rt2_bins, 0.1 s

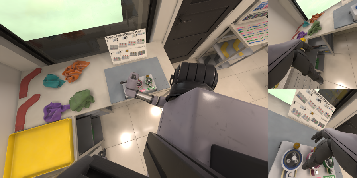R 303 -364 965, 0 0 -100, 22 -98 0, 88, tips 15 -5 125, 25 99 126, 5 98 125, -11 40 66, -27 37 59. L 250 240 1022, 0 0 -100, -94 34 0, 96, tips 15 12 123, 26 -105 124, 5 -106 125, -16 -106 122, -40 -102 103. Base. Camera 177 -49 1732, 10 -30 -95, -94 -33 0

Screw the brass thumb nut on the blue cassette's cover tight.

0 115 127 132 128 128 143 0 128 127 128 128 129 128 128 129 128 128 128 128 128 128 128 128 128 128 128 128 128 0 128 128 128 128 128 128 128 128 128 128 128 128 128 128 128 128 128 128
